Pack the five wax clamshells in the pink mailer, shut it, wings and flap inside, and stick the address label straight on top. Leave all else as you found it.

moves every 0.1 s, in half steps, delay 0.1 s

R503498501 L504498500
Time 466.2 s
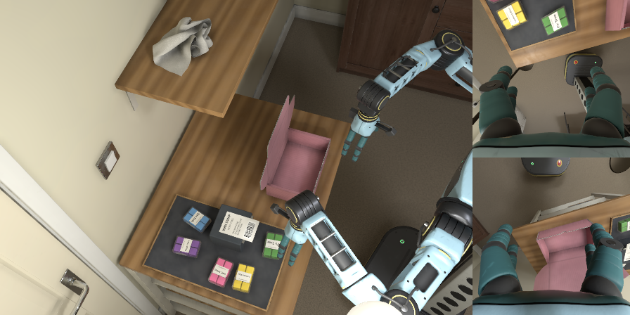C559 R572811445500600500439500420112t519434631i519566631m481566631r481434631e632766492 L519814366500600500561500580112t519566631i519434631m481434631r481566631e565773307

L504500498
L503502496498498501500
L499508489499494503500e504496498
R504500500 L496514482497488504500e510492493
L492520473497484504500e512492492
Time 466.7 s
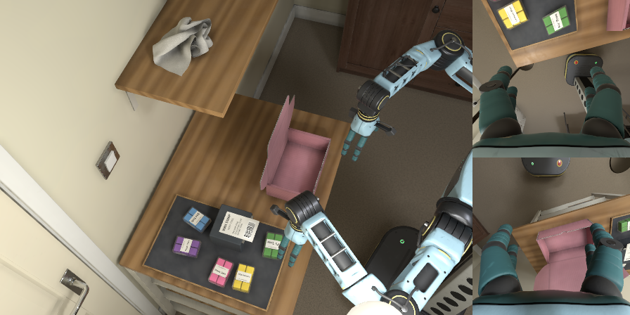C559 R572811445500600500439500420112t519434631i519566631m481566631r481434631e632766492 L519815366500600499559501580112t519566631i519434631m481434631r481566631e565773307

L490528460495478504500e518492487
L489536452494474505500e523494483
L490544441494468505500e527496478
L493550435495466504500e530504475
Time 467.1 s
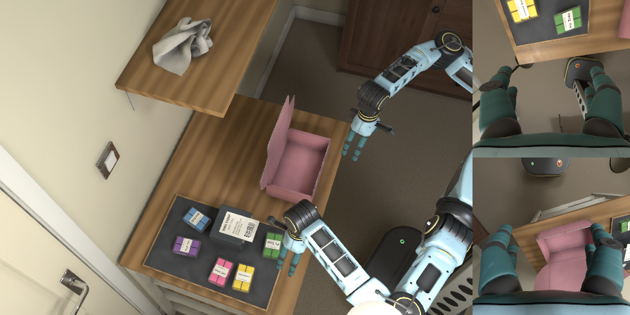C559 R572811445500600500439500421112t519434631i519566631m481566631r481434631e632766492 L517819360498600497550504587112t519566631i519434631m481434631r481566631e568772305

L496556431497464504500e532508474
L502564428499464503500e535520470
L506568433501464502500e535528470
L511570439502466499500e535530470
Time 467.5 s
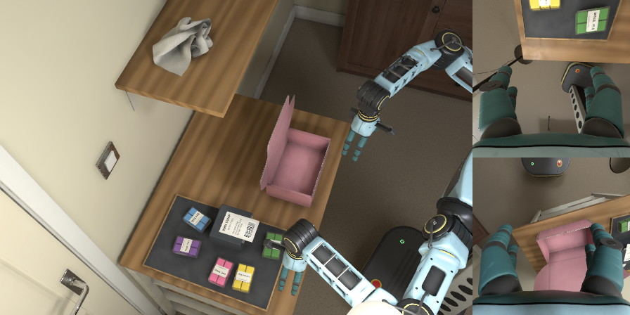C559 R572811445500600500439500421112t519434631i519566631m481566631r481434631e632766492 L516828349497600496532505595112t519566631i519434631m481434631r481566631e573772300

L515570448504468498500e530534475
L518568458505472497500e527532478
L520562468505476496500e521530483
L518550478505482496500e515522489
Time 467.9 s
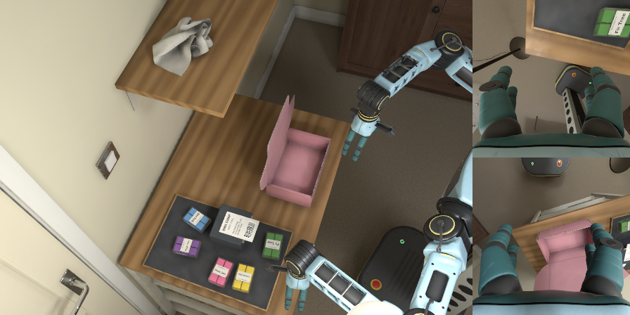C559 R572811445500600500439500421112t519434631i519566631m481566631r481434631e632766492 L517839341498600498516502599112t519566631i519434631m481434631r481566631e578777296

L516538488503488496500e513520490
L512522492504492498500
hold
hold
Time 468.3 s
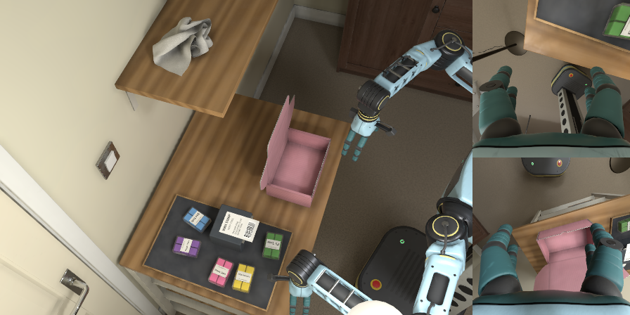C559 R572811445500600500439500421112t519434631i519566631m481566631r481434631e632766492 L519845339500600500509500600112t519566631i519434631m481434631r481566631e581780295

hold
hold
hold
L503498501
hold
L505496502
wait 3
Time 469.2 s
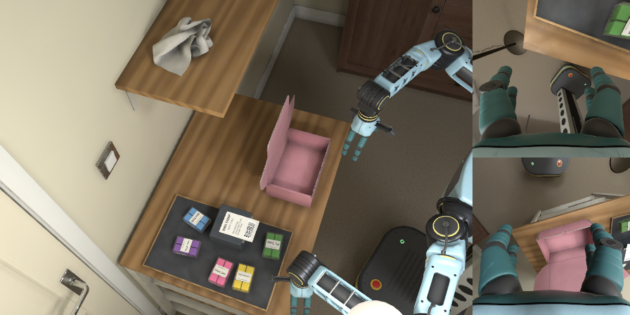C559 R572811445500600500439500421112t519434631i519566631m481566631r481434631e632766492 L520845339500600500508500600112t519566631i519434631m481434631r481566631e581780294

hold
B501505496
B504514488
B508525478
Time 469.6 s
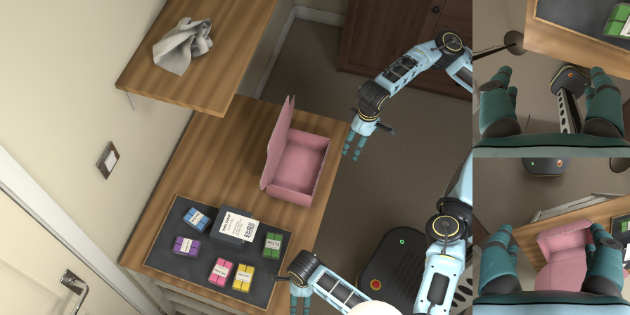C559 R572811445500600500439500421112t519434631i519566631m481566631r481434631e632766491 L519844340500600500509500600112t519566631i519434631m481434631r481566631e581780294

L496504497 B512535470
B515544463
B517551458
B519554454
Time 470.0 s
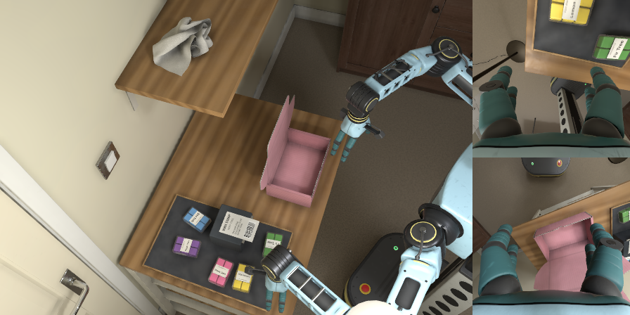C559 R563811444500600500432500427112t519434631i519566631m481566631r481434631e628766485 L500845344500600500518500598112t519566631i519434631m481434631r481566631e561780293

B520555453
B519554454
B517551457
B515546461
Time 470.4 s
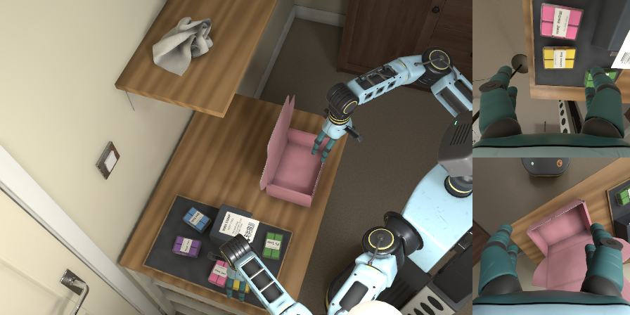C559 R550811444500600500422500437112t519434631i519566631m481566631r481434631e621766476 L474845353501600500532500595112t519566631i519434631m481434631r481566631e528780295

B513538467
B510529475
B506518485
hold
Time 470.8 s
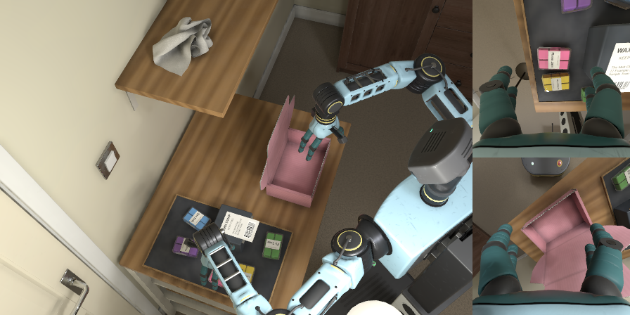C559 R542811445500600500417500444112t519434631i519566631m481566631r481434631e615766471 L458845361501600500540500592112t519566631i519434631m481434631r481566631e504780299

hold
R509498500t500501500i500499500m500499500r500501500 L506498499t500499500i500501500m500501500r500499500 B500500500
R514502507t500512500i500488500m500488500r500512500 L501512502t500498501i500503501m500503501r500497501
R522506518 L492534506500502500500t500493502i500510503m500510503r500490503
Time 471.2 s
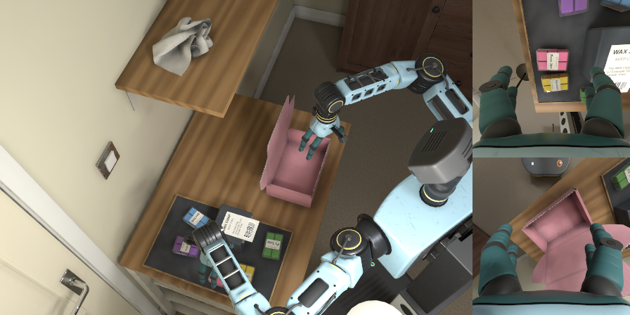C559 R543811445500600500417500444112t519434631i519566631m481566631r481434631e614766470 L459845362500600500540500592112t519566631i519434631m481434631r481566631e502780299

R547512538t500511499i500489499m500489499r500511499 L490560511500504500500t500498501i500503501m500503501r500497501
R574516558t500511499i500490499m500490499r500510499 L494578516t500494502i500509503m500510503r500491503
R597520574t500512500i500489500m500489500r500511500 L498590514501504502500t500500498i500499498m500499498r500501498
R610522583t500513500i500488500m500488500r500512500e611522543 L501596511t500499500i500501500m500501500r500499500
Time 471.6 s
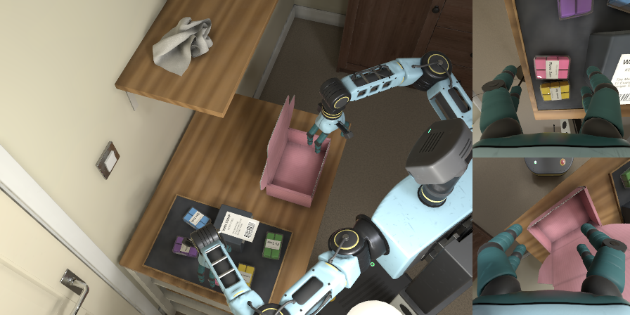C559 R547812449500600500417500444086t519450631i519552631m481552631r481448631e620768473 L457852363501600500541500591105t519561633i519440633m481441633r481560633e499781301

R614524587t500511500i500488500m500488500r500512500e618520535 L500588504t500501498i500498497m500498497r500502497
R615524589t500505500i500490500m500490500r500510500e623518526 L501574502501502502500t500498499i500501498m500501498r500499498
R617524588t500503500i500495500m500495500r500505500 L502552499
R617524588t500502500 L502534499t500496500i500504500m500504500r500496500
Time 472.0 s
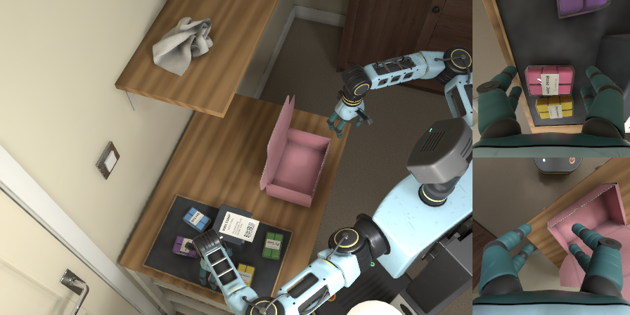C559 R564816463499600500417499444059t519463631i519538631m481538631r481462631e638771480 L456866364501600500543500591102t519560631i519441631m481442631r481559632e496783305

R620526589t500507499i500492499m500492499r500508499 Lt500495500i500505500m500505500r500495500
R618526590t500502500i500496500m500496500r500504500 Lt500495500i500505500m500505500r500495500
R618526590t500499500i500500501m500499500r500500501 Lt500496500i500505500m500505500r500495500
R617524588i500503500m500503500r500497500 Lt500496500i500505500m500505500r500495500
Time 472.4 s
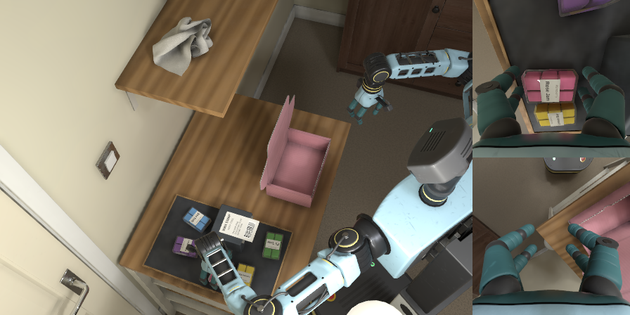C559 R583820478499600500417499444049t519467631i519532631m481532631r481468631e657776481 L456871364500600500543500590091t519553631i519447631m481447631r481553631e495784306

R612524587e594518473 Lt500495500i500505500m500505500r500495500
R605522581 Li500505500m500505500r500495500
R587518567 Lt500496500i500505500m500505500r500495500
R565512549 Lt500495500i500505500m500501500r500499500
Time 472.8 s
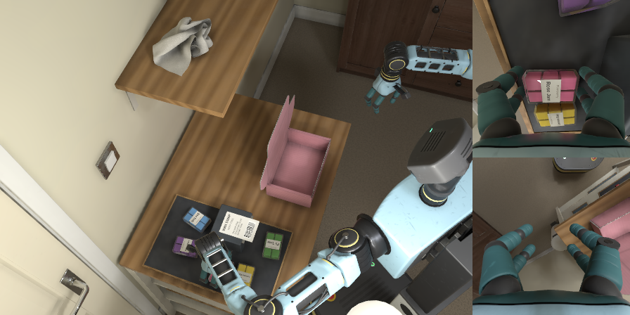C559 R599824492500600500417499444054t519465631i519535631m481535631r481465631e673779477 L456871364500600500543500590081t519548631i519452631m481451631r481549631e495784306

R541508530 Li500501500
R522504514 Li500508501m500509501r500491501
Lt500491500i500516500m500519500r500483500
Lt500487500i500524499m500526499r500476499
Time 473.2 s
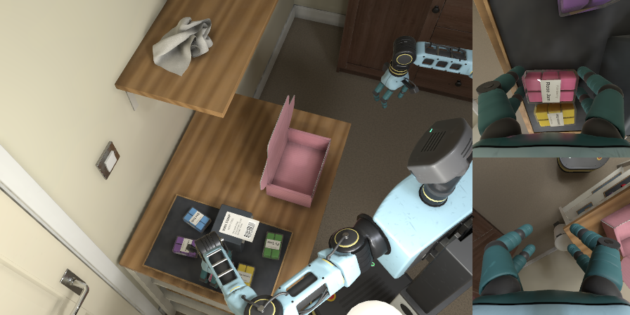C559 R606825496500600500417500444054t519465631i519535631m481535631r481465631e679781475 L456871364500600500543500590076t519546631i519454631m481452631r481548631e495784306

Lt500487500i500519499
Li500509500m500524499r500477499
Li500501500
hold
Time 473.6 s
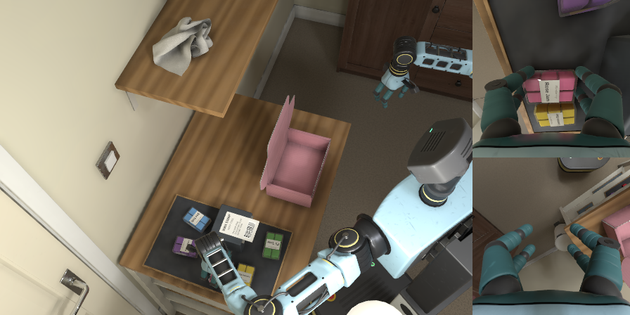C559 R606825497500600500417500444054t519465631i519535631m481535631r481465631e679781474 L456871364500600500543500590059t519543631i519468631m481451631r481546631e495784306

Li500502499
R504498498 L501500497
hold
hold
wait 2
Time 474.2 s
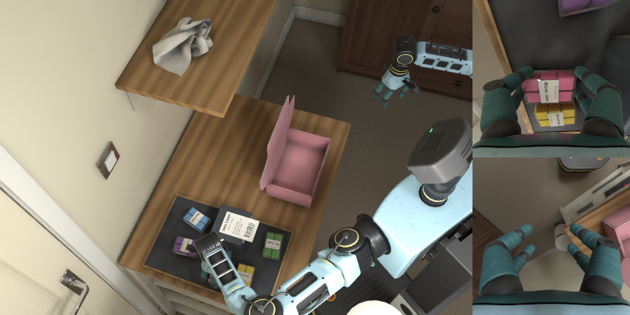C559 R606825497500600500417500444054t519465631i519535631m481535631r481465631e679781474 L456871364500600500543500590060t519542631i519466631m481450631r481544632e495784306

Lt500495500i500502500m500513501r500490500
Lt499500500i500500501m500499500r500500501
Lt500502500i500498500m500498500r500502500
Lt500504500i500496500m500497500r500504500
Lt500511500i500483499m500491500r500511499
Lt500516500i500473499m500486500r500515500
Lt500512499i500480499m500492500r500510499
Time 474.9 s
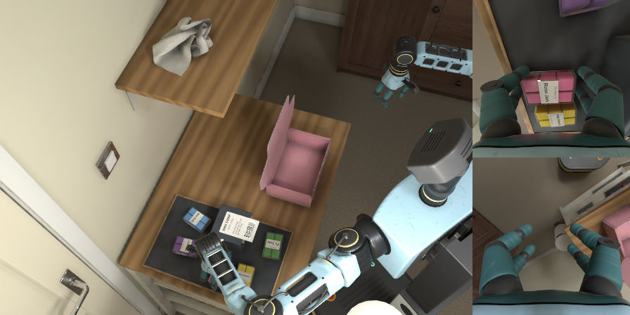C559 R606825496500600500417500444054t519465631i519535631m481535631r481465631e679781474 L456871364500600500543500590078t519550632i519456631m481442631r481552632e495784306

Lm500501500
Lt500501500i500497500m500505500
hold
hold
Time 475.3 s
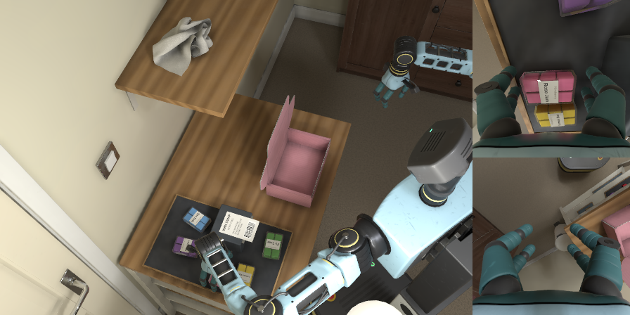C559 R606825496500600500417500444054t519465631i519535631m481535631r481465631e679781474 L456871364500600500543500590102t519559631i519440631m481440631r481559631e495784306

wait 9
L504498498
L505498497500498500500
L510500493500496500500
L515500490500494500500
L519500489500494500500t500496500i500505500m500505500r500494500
L519500489500494500500
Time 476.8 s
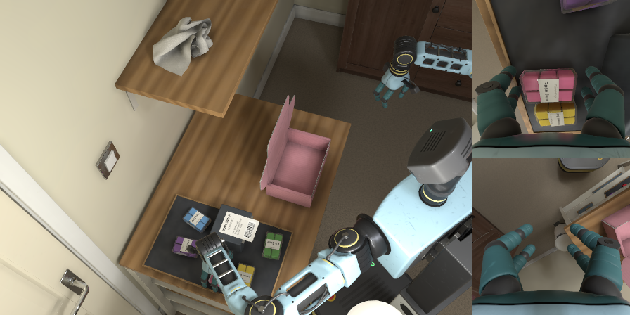C559 R606825496500600500417500444054t519465631i519535631m481535631r481465631e679781474 L457871364500600500542500591102t519559631i519440631m481441631r481559631e496784305

L515500490t500496500i500505500m500505500r500495500
L510500493500496500500t500496500i500505500m500505500r500495500
Lt500496500i500505500m500505500r500495500
Lt500496500i500505500m500505500r500494500
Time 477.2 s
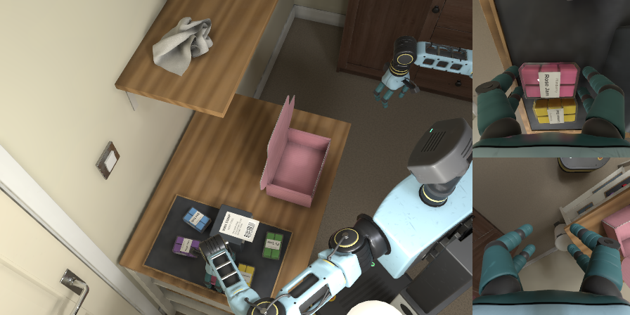C559 R606825496500600500417500444054t519465631i519535631m481535631r481465631e679781474 L459871362500600500539500592091t519554631i519446631m481447631r481553631e497783304

Lt500496500i500505500m500505500r500495500
Lt500496500i500505500m500505500r500494500
Lt500496500i500501500m500501500r500499500
Lt500500499i500501500m500502500r500498500
Lt500495500i500510501m500510501r500490501
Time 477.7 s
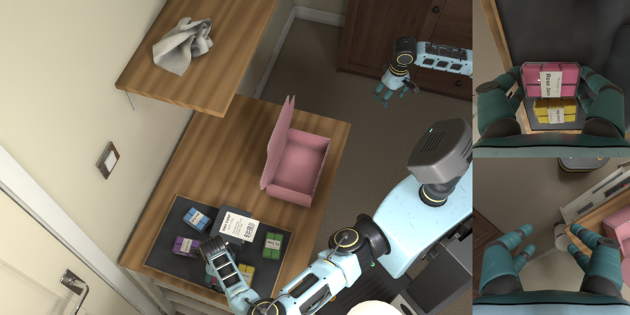C559 R606825496500600500417500444054t519465631i519535631m481535631r481465631e679781474 L459871362500600500538500592082t519548631i519450631m481451631r481549631e497783304

Lt500490500i500519500m500519500r500481500
Lt500486500i500524499m500524499r500476499
hold
Li500522499
L505494497
L514486496
L519464493
L523436492498496501500
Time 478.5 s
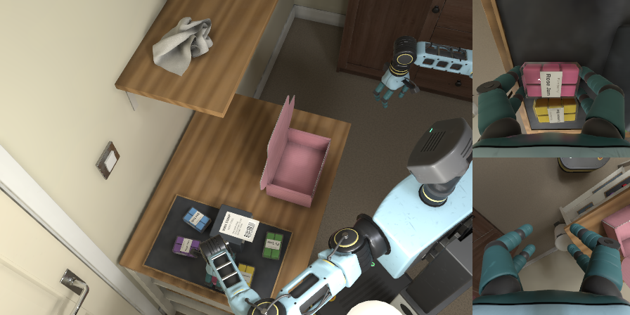C559 R606825497500600500417500444054t519465631i519535631m481535631r481465631e679781474 L460871362500600500538500592079t519547631i519452631m481453631r481547631e497782304

L524406495498486501500
L523386502500474500500
L531388519500464500500e521494479
L548408541499456498500
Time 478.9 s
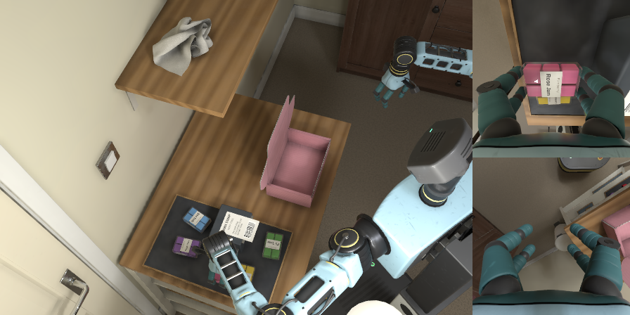C559 R606825496500600500417500444054t519465631i519535631m481535631r481465631e679781474 L463859361499600500533500594078t519547631i519452631m481453631r481547631e501779300

L571438566499452498500
L591466585499448498500
L604484599500448500500
L611494604500448500500
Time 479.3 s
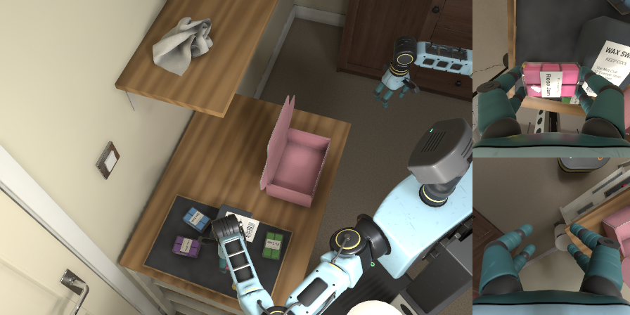C559 R606825496500600500417500444054t519465631i519535631m481535631r481465631e679781474 L470848368499600500513500599078t519547631i519452631m481453631r481547631e501780300

L617496606502448499500
L618498608502448499500
L618498608502448499500
L618500608502446499500
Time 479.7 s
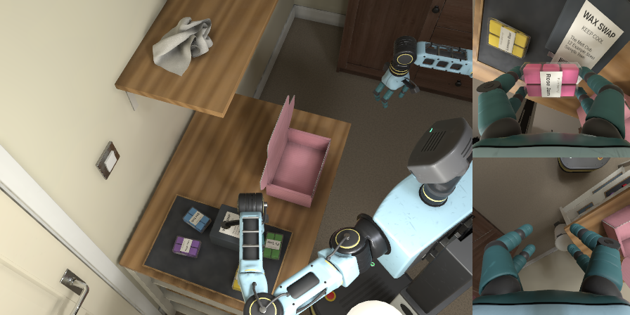C559 R606825497500600500417500444054t519465631i519535631m481535631r481465631e679781474 L486847384499600499485500599078t519547631i519452631m481453631r481547631e492785310

L616500609502446499500e448556642
L614500610502446499500
L607498613502448499500
L596498618502448499500
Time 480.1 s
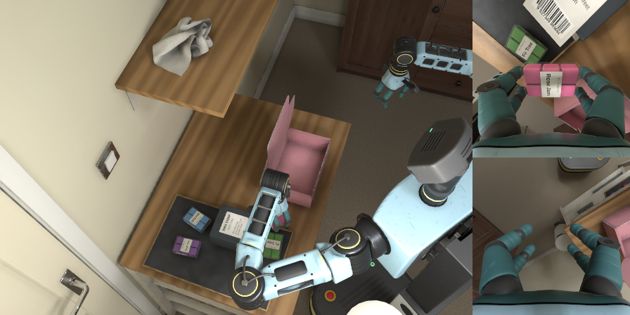C559 R606825497500600500417500444054t519465631i519535631m481535631r481465631e679781474 L506847403499600499455500589078t519547631i519452631m481453631r481547631e483794331

L584498626502448499500
L570498635502448499500
L560498642502448499500
L554498647502446499500
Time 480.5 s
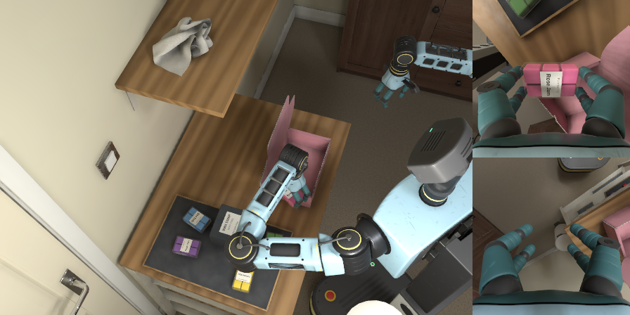C559 R606825497500600500417500444054t519465631i519535631m481535631r481465631e679781474 L519847422500600499433500574078t519547631i519452631m481453631r481547631e483801356

L552498648503448501500
L550498649503450501500
L549498645503456501500
L546498640503466501500
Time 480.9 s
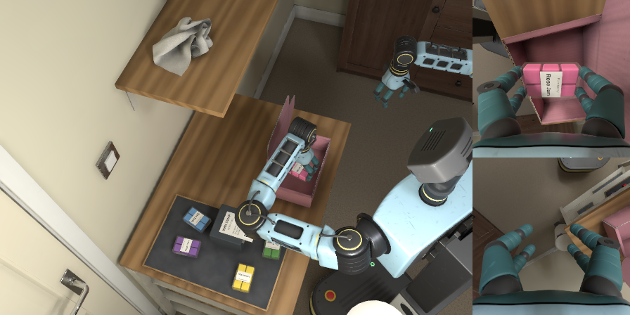C559 R606825497500600500417500444054t519465631i519535631m481535631r481465631e679781474 L527847445500600498415501553078t519547631i519452631m481453631r481547631e491803380

L540500623504476500500
L530500596
L519500564
L507498534
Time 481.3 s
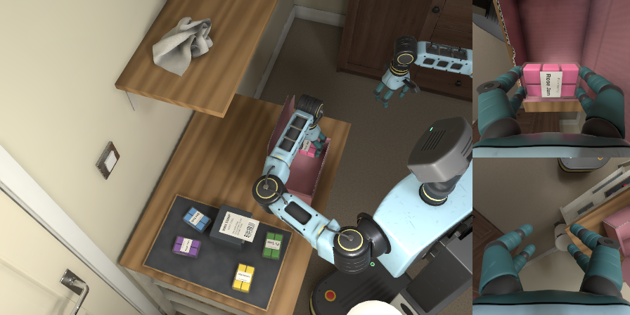C559 R607825497500600500417500444054t519465631i519535631m481535631r481465631e679781474 L534847465500600498408501539078t519547631i519452631m481453631r481547631e503801397

hold
hold
hold
hold
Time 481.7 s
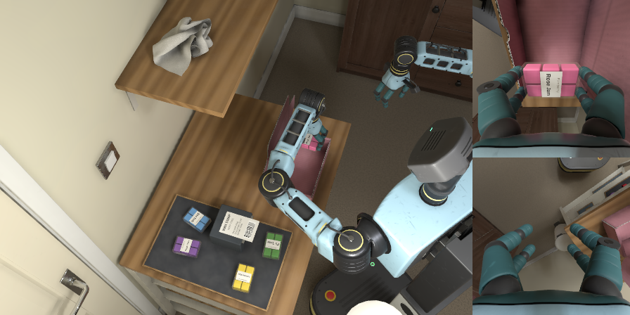C559 R607825497500600500417500444054t519465631i519535631m481535631r481465631e679781474 L535847470500600499408500538078t519547631i519452631m481453631r481547631e506800400

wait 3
L498498496
hold
L498498496
hold
hold
L498510496
L498522496
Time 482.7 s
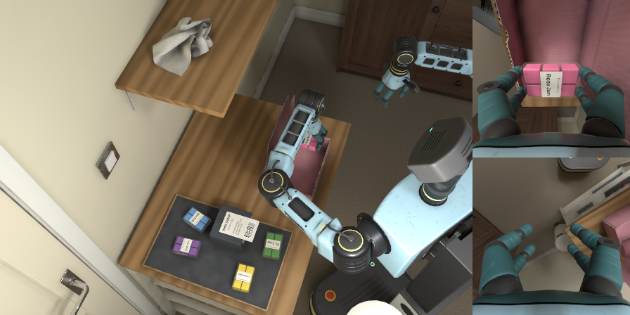C559 R607825497500600500417500444054t519465631i519535631m481535631r481465631e679781474 L535847470500600500408500538078t519547631i519452631m481453631r481547631e506800400

L498546496500498500500
L496566497
L496584497500496500500
L496592497
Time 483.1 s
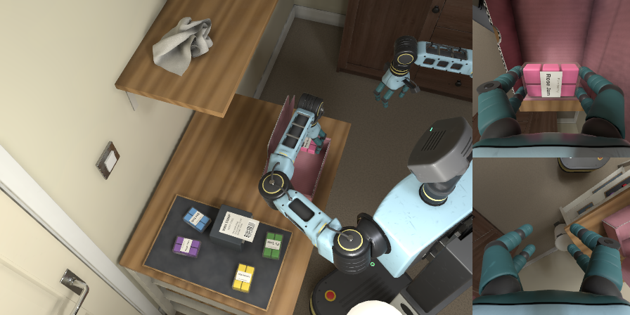C559 R607825497500600500417500444054t519465631i519535631m481535631r481465631e679781474 L535854470500600500407500537078t519547631i519452631m481453631r481547631e506803399

L496588497
L497578495500498500500t500490501i500516500m500517500r500482500
L497562495t500497500i500506500m500506500r500494500
L500542496t500501500i500499500m500499500r500501500
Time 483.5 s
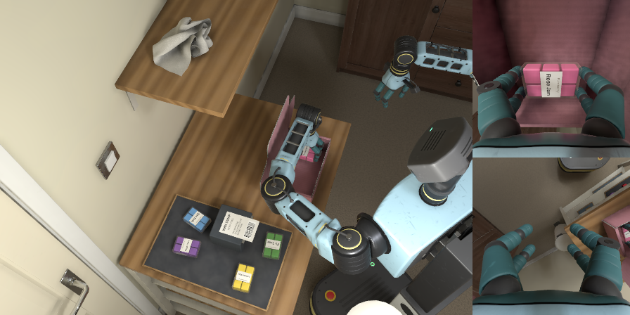C559 R607825497500600500417500444054t519465631i519535631m481535631r481465631e679781474 L534868470500600499407500536079t519547631i519452631m481453631r481547631e508808399

L501526497t500503500i500497500m500497500r500503500
L501514497t500505500i500495500m500495500r500505500
Lt500509500i500491500m500491500r500509500
Lt500507500i500494500m500493500r500507500
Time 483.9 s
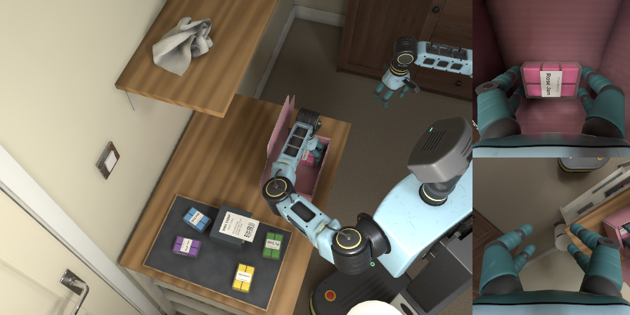C559 R607825497500600500417500444054t519465631i519535631m481535631r481465631e679781474 L534872470500600499407500536087t519552631i519448631m481449631r481552631e509811398

Lt500503500m500496500r500504500
hold
hold
L498482496
L498460496
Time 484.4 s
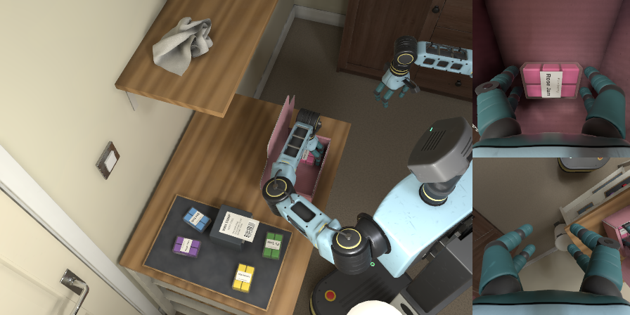C559 R607825497500600500417500444054t519465631i519535631m481535631r481465631e679781474 L534873470500600499407500536097t519557631i519444631m481443631r481557631e509811398

L498424496502498499500
L498398492t500505500i500495500m500496500r500504500
L493388477500496500500
L485394454t500503500
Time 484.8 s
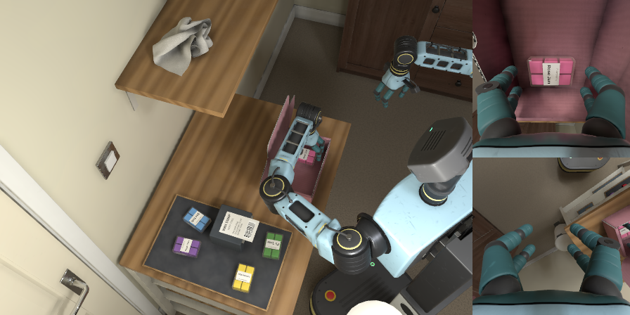C559 R607825497500600500417500444054t519465631i519535631m481535631r481465631e679781474 L534862470500600500406500535102t519559631i519441631m481441631r481559631e507807398

L475422419498496501500i500499500
L465448388
L457470363498496501500
L453482350497496499500
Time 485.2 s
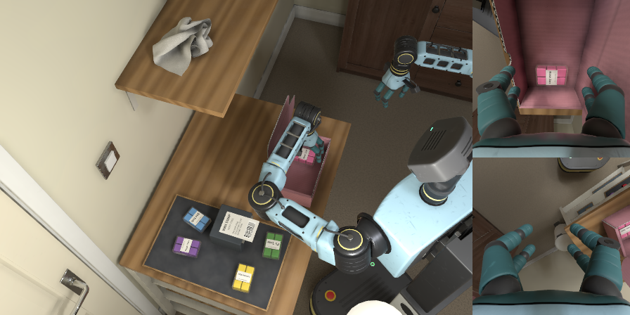C559 R607825497500600500417500444054t519465631i519535631m481535631r481465631e679781474 L531850458499600501406499534106t519561631i519439631m481439631r481561631e499803391

L453490345497496499500
L451492344
L451492344497496499500
L449492345
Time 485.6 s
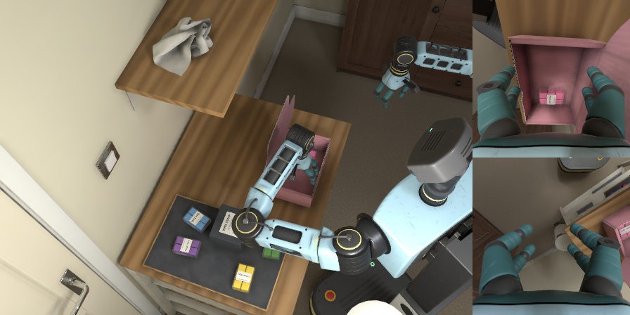C559 R606825497500600500417500444054t519465631i519535631m481535631r481465631e679781474 L524848438500600501405499532106t519561631i519439631m481439631r481561631e487803372

L439494352496496500500
L427494360
L410498370496496500500
L397498381
